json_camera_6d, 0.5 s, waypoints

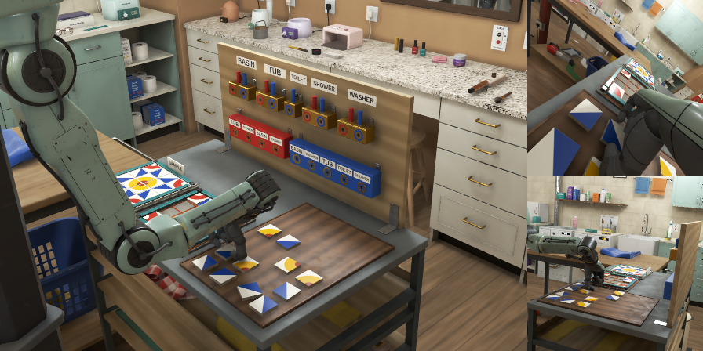R -95 200 1571, 3 88 46, -67 -33 66, 29, tips 22 23 129, 22 90 130, 8 52 89, -13 48 79. Base. Camera 893, -4 -89 -45
{"arm": {"position": [-0.095, 0.200, 1.571], "rotation": [-0.738, 0.334, -0.587, -0.675, -0.325, 0.663], "gripper": 0.029, "thumb": [0.022, 0.023, 0.129], "index": [0.022, 0.090, 0.130], "middle": [0.008, 0.052, 0.089], "ring": [-0.013, 0.048, 0.079]}, "base": [0.000, 0.000, 0.000]}

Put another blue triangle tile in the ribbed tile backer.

{"arm": {"position": [-0.096, 0.198, 1.570], "rotation": [-0.738, 0.333, -0.587, -0.675, -0.325, 0.663], "gripper": 0.021, "thumb": [0.022, 0.026, 0.129], "index": [0.022, 0.085, 0.130], "middle": [0.008, 0.052, 0.089], "ring": [-0.013, 0.048, 0.079]}, "base": [0.000, 0.000, 0.001]}
